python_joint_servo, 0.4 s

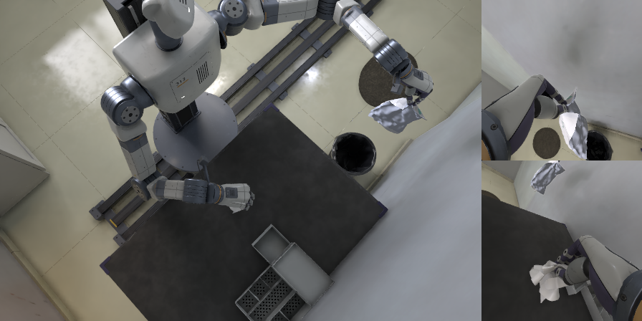R joints 23 20 -9 126 -132 91 165, 497 -124 862, 21 14 -97, 62 75 24, 0, tips 14 35 124, 21 51 126, 4 49 126, -13 48 122, -27 49 110. L joints 74 63 -54 88 46 -75 62, 668 473 988, 30 -5 -95, -75 -63 -20, 0, tips 14 -40 125, 16 -53 126, 6 -45 63, -10 -43 56, -22 -42 51. Torso joints 572. Base. Camera 620 -260 2080, -18 17 -97, 69 72 0
right.servo_j([0.407, 0.343, -0.159, 2.199, -2.302, 1.595, 2.882])
right.gripper.move(0.000)
right.move_thumb(0.014, 0.035, 0.124)
right.move_index(0.021, 0.051, 0.126)
right.move_middle(0.004, 0.049, 0.126)
right.move_ring(-0.013, 0.048, 0.122)
right.move_little(-0.027, 0.049, 0.110)
left.servo_j([1.292, 1.097, -0.944, 1.538, 0.800, -1.315, 1.090])
left.gripper.move(0.000)
left.move_thumb(0.014, -0.040, 0.125)
left.move_index(0.016, -0.053, 0.126)
left.move_middle(0.006, -0.045, 0.063)
left.move_ring(-0.010, -0.043, 0.056)
left.move_little(-0.022, -0.042, 0.051)
torso.move(0.572)
base.move(0.000, 0.000, 0.000)

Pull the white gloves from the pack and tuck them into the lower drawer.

right.move_thumb(0.017, 0.052, 0.118)
right.move_index(0.020, 0.039, 0.121)
right.move_middle(0.004, 0.043, 0.123)
right.move_ring(-0.013, 0.047, 0.122)
left.move_thumb(0.017, -0.062, 0.117)
left.move_index(0.021, -0.031, 0.117)
left.move_ring(-0.010, -0.043, 0.055)
left.move_little(-0.021, -0.041, 0.052)
base.move(0.000, 0.000, 0.001)
